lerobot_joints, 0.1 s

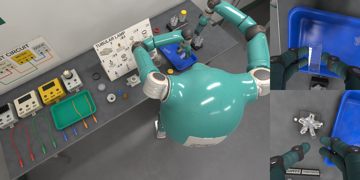R joints 85 38 -59 68 -95 96 90, 558 -125 145, -6 7 -100, -70 70 9, 16, tips 0 -17 145, 12 17 147, -12 15 146. L joints 72 31 -59 107 -111 94 122, 399 -4 90, 6 -13 -99, 78 63 -4, 21, tips 0 19 146, 12 -19 147, -12 -19 147. Torso joints 478. Base. Camera -281 307 1074, 39 4 -92, -1 -100 -5
{"right_j1.pos": 84.7, "right_j2.pos": 38.3, "right_j3.pos": -59.0, "right_j4.pos": 68.0, "right_j5.pos": -95.2, "right_j6.pos": 95.7, "right_j7.pos": 90.5, "right_grip.pos": 13, "right_thumb_x.pos": 0.0, "right_thumb_y.pos": -17.5, "right_thumb_z.pos": 145.2, "right_index_x.pos": 11.5, "right_index_y.pos": 16.6, "right_index_z.pos": 146.7, "right_middle_x.pos": -11.5, "right_middle_y.pos": 14.7, "right_middle_z.pos": 146.1, "left_j1.pos": 72.4, "left_j2.pos": 31.5, "left_j3.pos": -59.2, "left_j4.pos": 106.7, "left_j5.pos": -111.0, "left_j6.pos": 93.5, "left_j7.pos": 122.5, "left_grip.pos": 17, "left_thumb_x.pos": 0.0, "left_thumb_y.pos": 19.4, "left_thumb_z.pos": 145.9, "left_index_x.pos": 11.5, "left_index_y.pos": -18.7, "left_index_z.pos": 146.8, "left_middle_x.pos": -11.5, "left_middle_y.pos": -18.9, "left_middle_z.pos": 146.9, "t1.pos": 478.3, "forward.pos": 0.0, "left.pos": 0.0, "turn_left.pos": 0.0}

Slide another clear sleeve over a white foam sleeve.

{"right_j1.pos": 83.2, "right_j2.pos": 41.9, "right_j3.pos": -56.7, "right_j4.pos": 73.7, "right_j5.pos": -93.4, "right_j6.pos": 93.8, "right_j7.pos": 80.6, "right_grip.pos": 14, "right_thumb_x.pos": 0.0, "right_thumb_y.pos": -18.2, "right_thumb_z.pos": 145.1, "right_index_x.pos": 11.5, "right_index_y.pos": 17.2, "right_index_z.pos": 146.6, "right_middle_x.pos": -11.5, "right_middle_y.pos": 16.9, "right_middle_z.pos": 146.7, "left_j1.pos": 71.5, "left_j2.pos": 34.1, "left_j3.pos": -57.0, "left_j4.pos": 108.6, "left_j5.pos": -110.9, "left_j6.pos": 89.2, "left_j7.pos": 115.1, "left_grip.pos": 15, "left_thumb_x.pos": 0.0, "left_thumb_y.pos": 18.0, "left_thumb_z.pos": 145.6, "left_index_x.pos": 11.5, "left_index_y.pos": -18.0, "left_index_z.pos": 146.5, "left_middle_x.pos": -11.5, "left_middle_y.pos": -18.2, "left_middle_z.pos": 146.6, "t1.pos": 478.2, "forward.pos": 0.0, "left.pos": 0.0, "turn_left.pos": 0.0}
